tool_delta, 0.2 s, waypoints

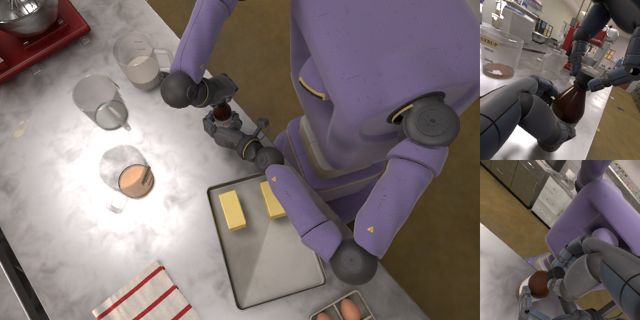R -68 795 458, 3 100 2, 77 -3 64, 16, tips 17 23 105, 26 55 106, 7 55 106. L -66 872 450, -11 44 89, 99 1 12, 41, tips 17 -13 106, 26 -69 107, 7 -69 107. Camera 966, -2 94 35, 100 2 0

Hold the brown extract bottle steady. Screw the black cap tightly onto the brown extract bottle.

R501501503499497578484t502521493i500485494m500492497 L501500500502500500486t504462487i500527491m500515497
